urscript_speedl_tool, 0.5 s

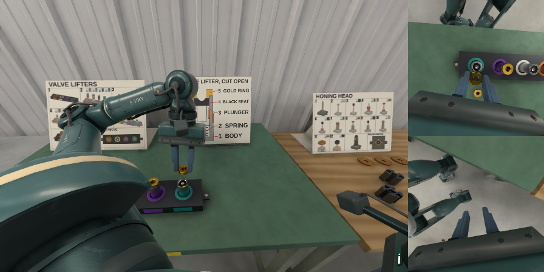R 248 318 38, -1 100 1, 78 0 62, 30. L -57 275 267, -4 97 -26, -99 -1 13, 28. Base. Head 42 33. Camera 384, 0 55 84, 100 0 0

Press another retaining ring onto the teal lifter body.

speedl(in_tool([0.000, 0.000, 0.000, 0.00, 0.00, 0.00]), a=5) # right
rq_move(186) # right
speedl(in_tool([0.031, 0.000, 0.025, 0.00, 0.00, 0.00]), a=5) # left
rq_move(254) # left
set_base([0.000, 0.000, 0.000])
set_head([0.00, 0.00])
